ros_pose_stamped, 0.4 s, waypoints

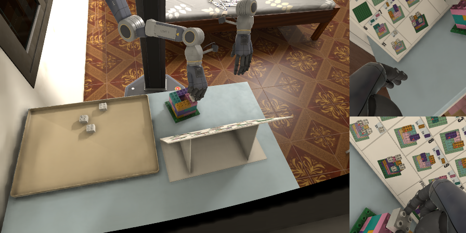R 491 204 124, 7 -20 -98, 92 39 -1, 14, tips 16 27 124, 16 67 125, 6 45 63, -10 44 56, -22 42 50. L 303 411 132, 0 0 -100, -100 0 0, 96, tips 15 12 123, 21 -106 124, 4 -106 125, -12 -107 122, -28 -104 102. Base. Camera 1063 81 836, -55 4 -84, 2 100 4
right_pose: {position: {x: 0.4908, y: 0.2041, z: 0.1238}, orientation: {x: 0.550, y: 0.829, z: -0.061, w: 0.085}}
right_gripper: {position: 0.0137}
right_thumb: {thumb_x: 0.0160, thumb_y: 0.0272, thumb_z: 0.1240}
right_index: {index_x: 0.0165, index_y: 0.0671, index_z: 0.1254}
right_middle: {middle_x: 0.0064, middle_y: 0.0447, middle_z: 0.0629}
right_ring: {ring_x: -0.0100, ring_y: 0.0435, ring_z: 0.0556}
right_little: {little_x: -0.0219, little_y: 0.0420, little_z: 0.0504}
left_pose: {position: {x: 0.3032, y: 0.4110, z: 0.1321}, orientation: {x: 0.708, y: -0.707, z: -0.002, w: 0.001}}
left_gripper: {position: 0.0960}
left_thumb: {thumb_x: 0.0150, thumb_y: 0.0122, thumb_z: 0.1230}
left_index: {index_x: 0.0211, index_y: -0.1060, index_z: 0.1241}
left_middle: {middle_x: 0.0038, middle_y: -0.1063, middle_z: 0.1253}
left_ring: {ring_x: -0.0125, ring_y: -0.1069, ring_z: 0.1215}
left_little: {little_x: -0.0281, little_y: -0.1044, little_z: 0.1022}
base: {forward: 0.0000, left: 0.0000, turn_left: 0.000}

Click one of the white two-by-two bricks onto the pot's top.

right_pose: {position: {x: 0.4906, y: 0.2028, z: 0.1187}, orientation: {x: 0.550, y: 0.829, z: -0.060, w: 0.084}}
right_gripper: {position: 0.0006}
right_thumb: {thumb_x: 0.0199, thumb_y: 0.0584, thumb_z: 0.1119}
right_index: {index_x: 0.0205, index_y: 0.0349, index_z: 0.1112}
right_middle: {middle_x: 0.0064, middle_y: 0.0447, middle_z: 0.0628}
right_ring: {ring_x: -0.0102, ring_y: 0.0437, ring_z: 0.0555}
right_little: {little_x: -0.0215, little_y: 0.0420, little_z: 0.0503}
left_pose: {position: {x: 0.3031, y: 0.4108, z: 0.1322}, orientation: {x: 0.708, y: -0.707, z: -0.002, w: 0.000}}
left_thumb: {thumb_x: 0.0150, thumb_y: 0.0120, thumb_z: 0.1231}
left_index: {index_x: 0.0211, index_y: -0.1057, index_z: 0.1242}
left_middle: {middle_x: 0.0038, middle_y: -0.1062, middle_z: 0.1254}
left_ring: {ring_x: -0.0126, ring_y: -0.1069, ring_z: 0.1215}
base: {forward: 0.0000, left: 0.0001, turn_left: 0.001}
